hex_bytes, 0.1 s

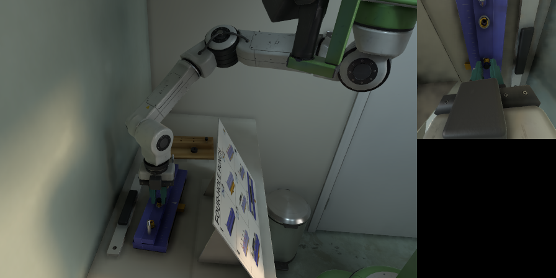R -113 684 656, 0 100 0, -100 0 0, 19. Base. Camera 769, 3 57 82, 100 -5 0

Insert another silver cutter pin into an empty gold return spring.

800800800800800800B50800800800
